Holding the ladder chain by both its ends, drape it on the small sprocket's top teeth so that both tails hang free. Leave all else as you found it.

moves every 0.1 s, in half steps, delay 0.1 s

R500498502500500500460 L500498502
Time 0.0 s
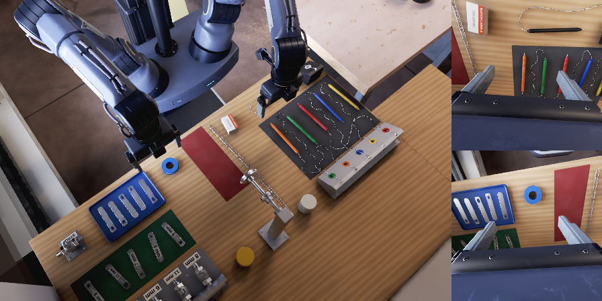C566 R452712342500600500582500558110e397642397 L535722386500600500582500557110e525645462

R502500508500500500460
R509504515500500500460
R522512531498498500500
R535520546500496500460
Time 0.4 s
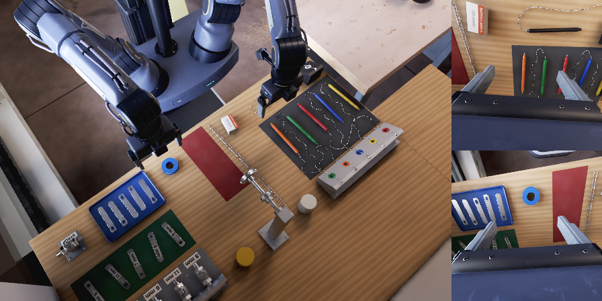C566 R454714345500600500582500558093e397642397 L535721386500600500582500557110e525645462

R546528563500496500460
R553534573500496500460
R559538581500496500464
R559540579500496498500
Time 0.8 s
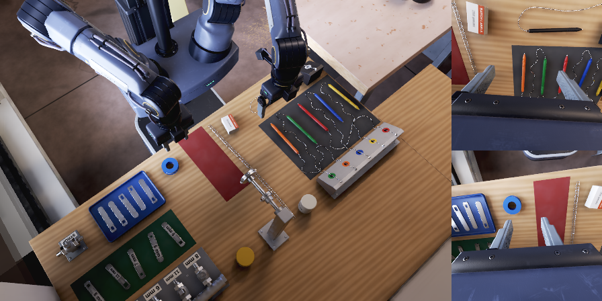C566 R465721359500600500580501560035e399642397 L535721386500600500582500557110e525645462

R559544579500496498500
R555548579500496500500
R553552573500496500500
R548556567502496500500
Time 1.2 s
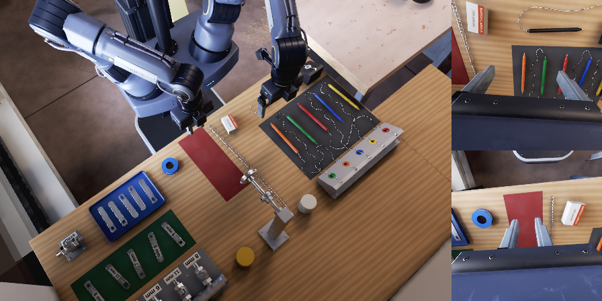C566 R477731375500600499578501563028e407642394 L535721386500600500582500557110e525645462

R539558556502496498500
R529554540500496498500
R515542523
R507528512
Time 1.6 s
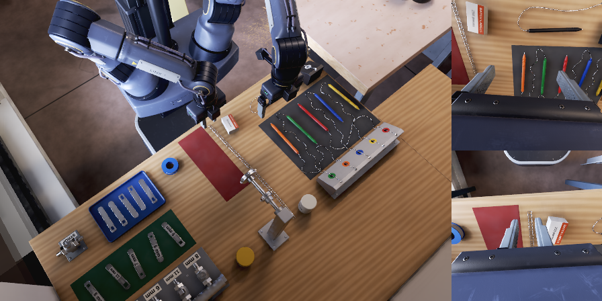C566 R483742383500600500576500565028e416644390 L535722386500600500582500557110e525645462

R502516504
hold
hold
hold
R498500502
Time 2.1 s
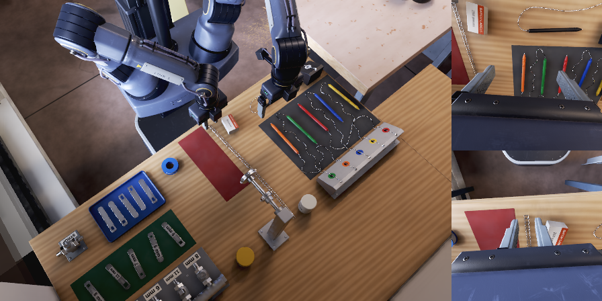C566 R484745384500600500576500564028e417644390 L535721386500600500582500557110e525645462

R498502502
R498510500
R498518500
R498524502
R500522502
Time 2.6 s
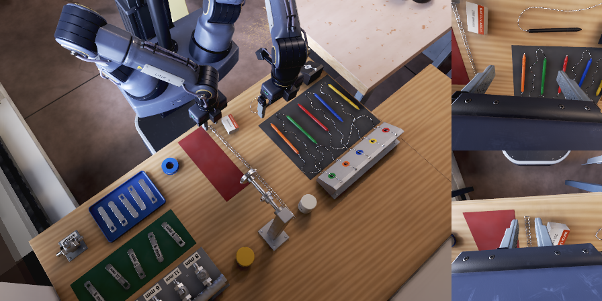C566 R483747384500600500576500565028e419645389 L535722386500600500582500557110e525645462

R500516502
R500510500
R498508500500500500472
hold
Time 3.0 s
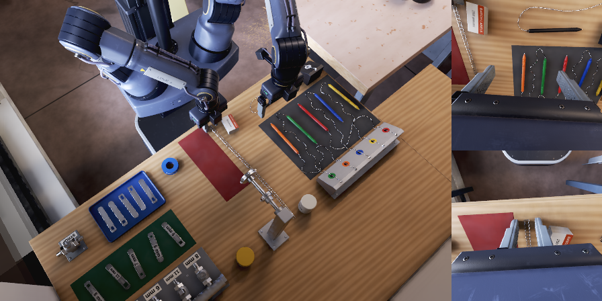C566 R484750384500600500576500565028e420646388 L535721387500600500582500557110e525645462

hold
hold
R502508504
hold
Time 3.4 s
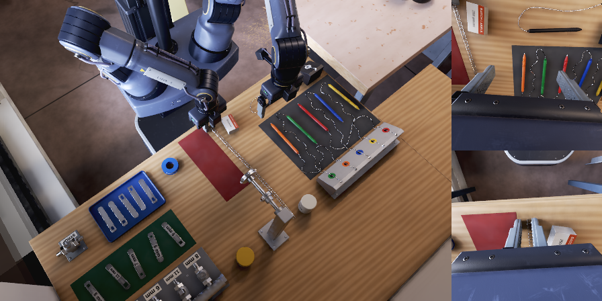C566 R483750383499600499577501564002e420646388 L534722386500600500582500557110e525645462

hold
L498498502
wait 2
R500504504 L500500500500500500460
R500496504 L496502496500498500460
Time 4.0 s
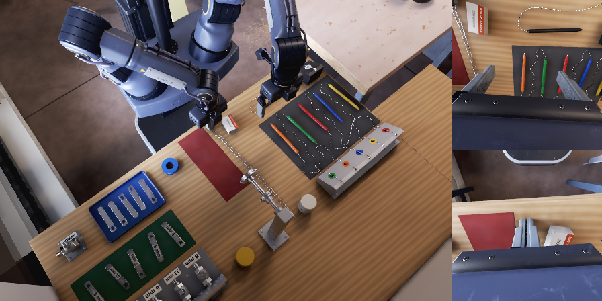C566 R484750383500600499576500564001e420646388 L535722386500600500582500557110e525645462

R498480504 L489502487498498500460
R498452502 L480506471498496500500
R496426500500498498500 L469510456500492500460
R492408498498494498500 L463516444500490500460
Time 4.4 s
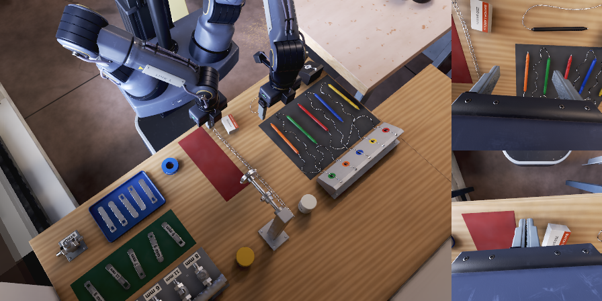C566 R484743384500600500576500565001e415644391 L532723382500600500580500559079e524646457

R488396497496494496500 L456518433500488500461
R486392499496492496500 L451520427500486500500
R482388497494492496500 L449522425498486500500
R480388495494490494500 L452528429498488498500
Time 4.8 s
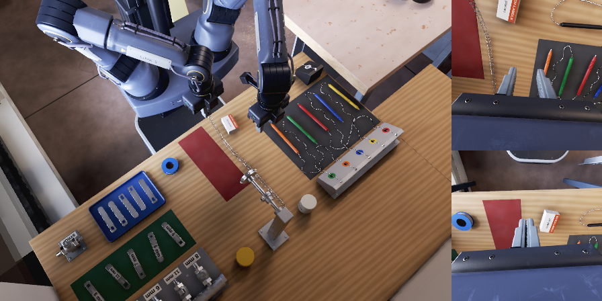C566 R481722383503600497573500568001e404640399 L523727367500600501575500567032e519652442

R478390495494488492500 L454534435498490498500
R476398495494486492500 L461540448498494500500
R476400495492486493500 L465544456498494500500
R478418497494488494500 L472540470
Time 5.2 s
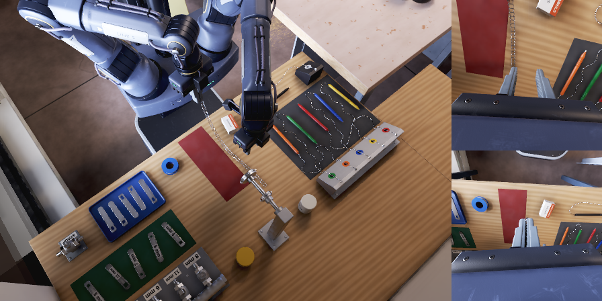C566 R476700381509599493566499575001e394640406 L514735354500600500570500571032e514660430

R482430497494490494500 L479538479
R486452497496492494500 L487526489
R492472500 L492516496
R496488502 L496506500
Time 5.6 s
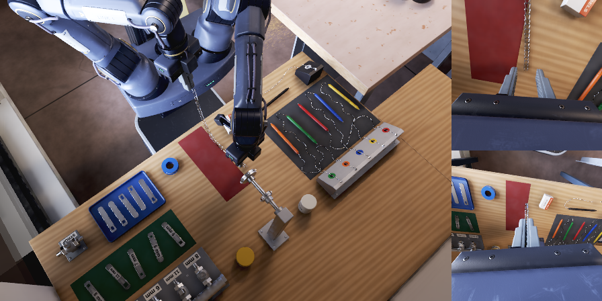C566 R473687380514598490561500579001e390640410 L510742350501600500569500572032e512663426

hold
hold
hold
hold
